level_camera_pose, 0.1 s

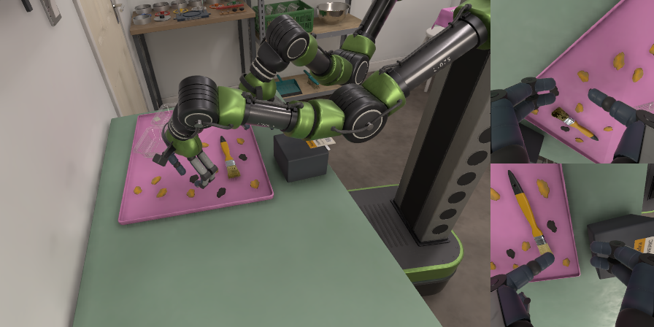R 3 459 691, 0 100 0, 100 0 9, 48, tips 0 -33 130, 12 32 131, -12 32 131. L -164 498 548, 0 100 0, -82 0 58, 43, tips 0 30 129, 12 -30 130, -12 -30 130. Base. Camera 1411, -5 64 77, 100 7 0
R501615423500600500600500509048t500500500i500500500m500500500 L459625387500600500418500558043t500500500i500500500m500500500 B500500500

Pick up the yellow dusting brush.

B532458523
